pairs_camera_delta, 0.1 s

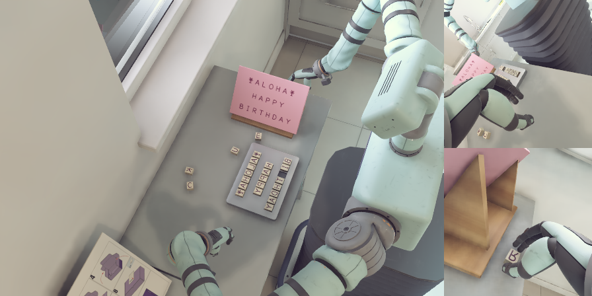R 258 -189 1675, -16 75 64, -85 -43 30, 32, tips 12 17 105, 17 62 105, 3 62 106. L -2 270 1324, 5 49 87, -68 65 -33, 32, tips 13 -17 104, 18 -61 105, 3 -62 105. Base. Camera 1403, -6 -49 -87

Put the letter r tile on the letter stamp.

R: position x=+0 y=+1 z=+0 rotation rx=+0.1 ry=+0.1 rz=+0.0 grip=-5 thumb thumb_x=+0 thumb_y=+4 thumb_z=+0 index index_x=+0 index_y=-3 index_z=+0 middle middle_x=+0 middle_y=-5 middle_z=-1 | L: position x=+0 y=+0 z=+0 rotation rx=+0.1 ry=+0.1 rz=+0.0 grip=+1 thumb thumb_x=+0 thumb_y=+0 thumb_z=+0 index index_x=+0 index_y=+0 index_z=+0 middle middle_x=+0 middle_y=-1 middle_z=+0 | base forward=+0 left=+0 turn_left=+0.0
